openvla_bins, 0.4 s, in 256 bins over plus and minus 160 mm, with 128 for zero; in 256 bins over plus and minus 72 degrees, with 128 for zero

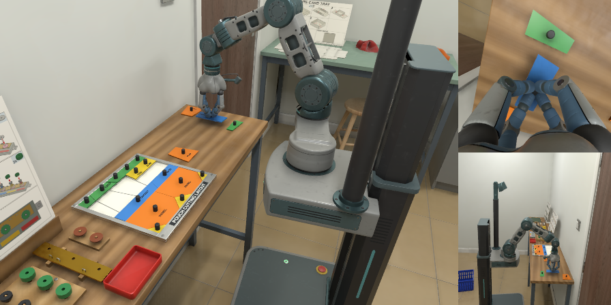R -69 -157 1371, -4 85 53, -70 36 -62, 6, tips 0 -11 157, 12 0 157, 0 14 157, -13 0 156. Base. Camera 634, 3 -85 -53

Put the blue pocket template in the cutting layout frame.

101 149 69 127 155 145 0 128 128 128 128 128 128 128 128 128 128 128 128 128 128 128
